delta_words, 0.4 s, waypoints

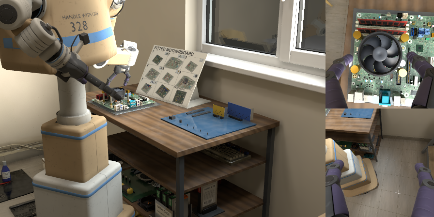R -171 281 1076, 48 65 59, 70 12 -70, 126, tips 0 -74 146, 0 74 147. L -245 541 2123, -33 88 34, 73 0 68, 98, tips 0 57 146, 0 -57 147. Base. Camera 651, 0 30 95, 100 1 0

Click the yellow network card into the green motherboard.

R left 1 L left 17 ccw 1 close 1t500500500 B501501490
